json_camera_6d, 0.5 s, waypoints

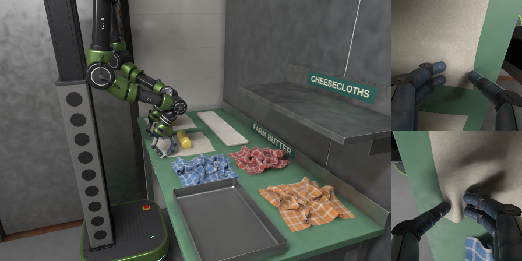R -146 103 1251, 2 92 39, 95 -13 28, 18, tips 0 -17 143, 12 18 145, -12 18 145. L -200 32 1419, 1 92 38, -95 13 -28, 32, tips 0 25 146, 12 -24 147, -12 -23 147. Base. Camera 1393, -1 -92 -39
{"right": {"position": [-0.146, 0.103, 1.251], "rotation": [-0.310, -0.364, 0.878, 0.951, -0.134, 0.280], "gripper": 0.018, "thumb": [0.000, -0.017, 0.143], "index": [0.012, 0.018, 0.145], "middle": [-0.012, 0.018, 0.145]}, "left": {"position": [-0.200, 0.032, 1.419], "rotation": [0.308, 0.363, -0.880, -0.951, 0.128, -0.280], "gripper": 0.032, "thumb": [0.000, 0.025, 0.146], "index": [0.012, -0.024, 0.147], "middle": [-0.012, -0.023, 0.147]}, "base": [0.000, 0.000, 0.000]}

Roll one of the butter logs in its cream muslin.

{"right": {"position": [-0.147, 0.104, 1.251], "rotation": [-0.310, -0.364, 0.878, 0.951, -0.131, 0.281], "gripper": 0.026, "thumb": [0.000, -0.022, 0.145], "index": [0.012, 0.021, 0.146], "middle": [-0.012, 0.021, 0.146]}, "left": {"position": [-0.200, 0.034, 1.420], "rotation": [0.308, 0.362, -0.880, -0.951, 0.145, -0.274], "gripper": 0.014, "thumb": [0.000, 0.014, 0.142], "index": [0.012, -0.015, 0.144], "middle": [-0.012, -0.015, 0.144]}, "base": [0.000, 0.000, 0.000]}
